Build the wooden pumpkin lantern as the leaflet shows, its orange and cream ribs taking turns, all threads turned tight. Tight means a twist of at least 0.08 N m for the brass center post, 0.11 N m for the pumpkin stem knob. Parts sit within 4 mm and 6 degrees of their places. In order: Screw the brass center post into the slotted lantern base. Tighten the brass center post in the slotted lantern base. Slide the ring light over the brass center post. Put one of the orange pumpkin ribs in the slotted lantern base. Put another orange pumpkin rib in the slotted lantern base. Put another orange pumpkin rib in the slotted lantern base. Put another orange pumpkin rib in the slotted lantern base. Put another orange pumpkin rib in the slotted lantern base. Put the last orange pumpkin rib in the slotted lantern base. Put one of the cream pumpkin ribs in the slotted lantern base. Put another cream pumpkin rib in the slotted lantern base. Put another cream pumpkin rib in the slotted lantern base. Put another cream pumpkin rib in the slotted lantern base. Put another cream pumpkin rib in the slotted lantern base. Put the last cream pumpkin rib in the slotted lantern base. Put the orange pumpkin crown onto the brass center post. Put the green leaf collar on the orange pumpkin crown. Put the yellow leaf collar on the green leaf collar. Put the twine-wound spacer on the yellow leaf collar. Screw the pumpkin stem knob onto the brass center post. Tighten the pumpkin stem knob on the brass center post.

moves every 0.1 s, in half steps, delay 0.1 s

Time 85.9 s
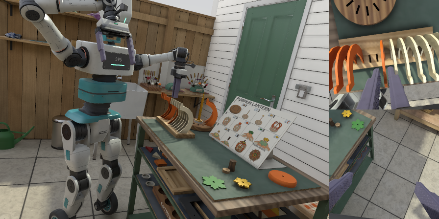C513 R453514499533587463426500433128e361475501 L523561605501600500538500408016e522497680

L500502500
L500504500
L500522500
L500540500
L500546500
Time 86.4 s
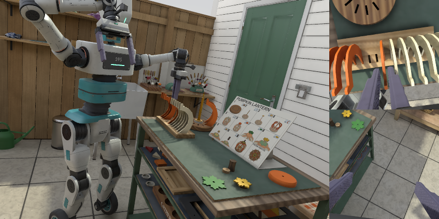C513 R452514499533587463426500433128e361475501 L523564605500600500538500408016e522498680

L500540500
L500524500
L500512500
hold
hold
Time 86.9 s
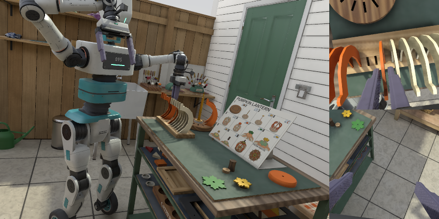C513 R453514499533587463426500433128e361475501 L523571605500600500538500408016e523501680

L500500500500500500484
hold
hold
hold
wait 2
L500478500
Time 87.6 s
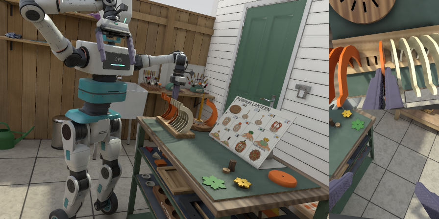C513 R453514499533587463426500433128e361475501 L523571605500600500538500408005e523501680

L500458500
L500448500
L503446505500498500500
L522454525500488500500e489486522
L545468549500474500500
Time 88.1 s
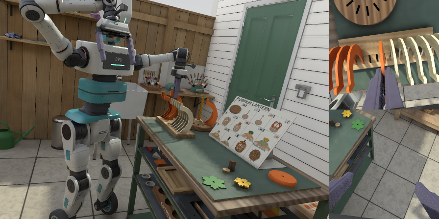C513 R453514498533587463426500433128e361475501 L524560606500600500540500408005e522499681

L566480568500462500500
L579488581502454499500
L585492587502448499500
L590498589501446497500
L593504590501446497500e482516536
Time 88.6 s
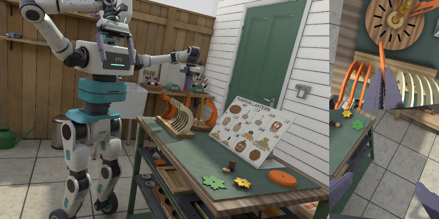C513 R453514499533587463426500433128e361475501 L543555627500600500573500432005e517503694

L594508587502446499500
L592512579502446499500
L589520569504450498500
L579526550501458497500
L565528532501466497500
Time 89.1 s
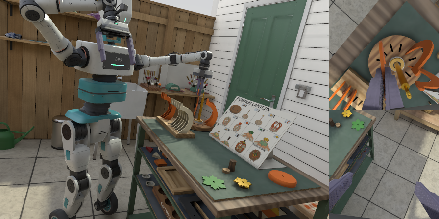C513 R453514499533587463426500433128e361475501 L568559648499600500597501474005e515507699

L539526514501480497500
L514522502
L502512499
hold
hold
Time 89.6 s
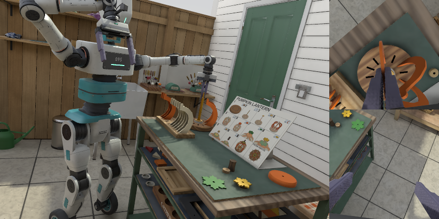C513 R453514499533587463426500433128e361475501 L574564651500600500599500486005e516508698

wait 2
L499508498
L499514498
L500518500
L500520500
L500524500
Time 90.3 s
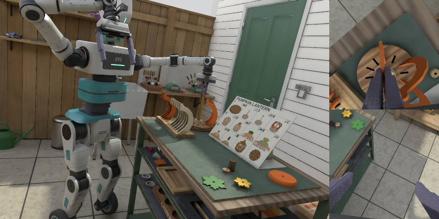C513 R453514499533587463426500433128e361475501 L574566651500600500599500486005e516509698

L500524500
L500516500
hold
hold
hold
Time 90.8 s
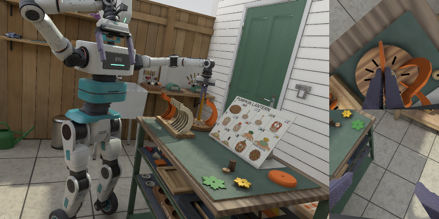C513 R452514499533587463426500433128e361475501 L574570651501600500599499486005e516510698

L501504502500500500511
hold
hold
hold
hold
hold
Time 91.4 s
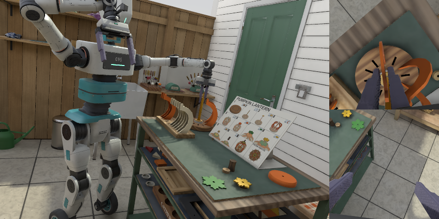C513 R453514499533587463426500433128e361475501 L574571651501600501599499486016e516510698

hold
hold
hold
hold
L500474500e497486499
L500450500
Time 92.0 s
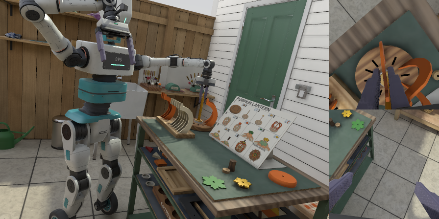C513 R453514499533587463426500433128e361475501 L574571651501600500599499486016e516510698

L499436498
L494436496501504502500
L468446489501516502500
L440460479500530500500
L417478468500542500500
